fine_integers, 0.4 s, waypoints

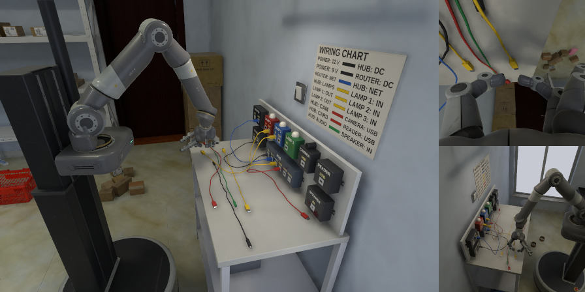R 472 353 60, -7 50 -87, -100 -6 5, 22, tips 0 -24 158, 30 122 159, 0 21 160, -30 125 157. Camera 507 -860 671, 4 89 -45, 100 -4 -1
47219,35303,5963,-19989,19016,5807,2234,0,-2422,15775,3034,12241,15908,0,2142,16006,-3034,12457,15690

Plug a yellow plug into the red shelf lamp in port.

47006,36634,168,-18822,19833,5491,2227,0,-2408,15780,3034,12576,15579,0,2199,16003,-3034,12463,15683
